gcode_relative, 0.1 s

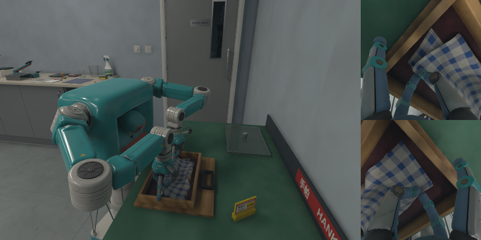R 354 -172 58, 1 0 -100, -98 -19 -1, 0, tips 0 -10 121, 75 0 122, 0 3 120, -76 0 122. L 314 50 55, 0 0 -100, 98 18 0, 0, tips 0 2 124, 78 0 121, 0 -10 124, -76 0 122. Base. Camera 640 -738 604, -33 86 -39, 93 36 0

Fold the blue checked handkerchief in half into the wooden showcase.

T1 G91 G1 X-5.4 Y-1.3 Z-5.5 A0.0 B0.0 C0.0 S0.1
T2 G91 G1 X-6.9 Y-1.2 Z-5.3
